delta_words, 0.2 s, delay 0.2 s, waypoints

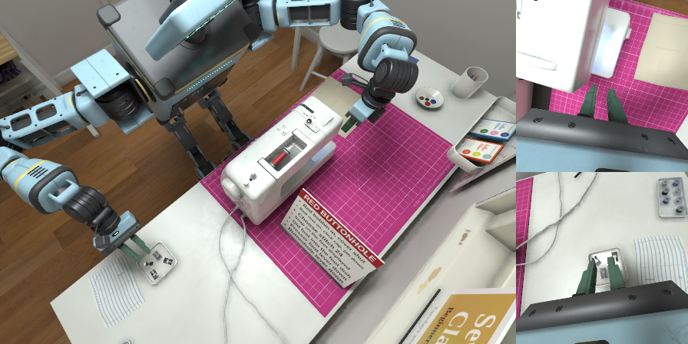R -355 790 111, 45 76 -47, -71 -1 -71, 21. L 251 671 460, -22 97 3, 68 13 72, 20. Base. Camera 896, -2 91 42, 100 3 0

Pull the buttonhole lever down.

R down 1 near 1 tipaway 1 tipleft 1 L left 5 down 20 away 15 tipaway 2 ccw 18 tipleft 15 open 1 B500500500
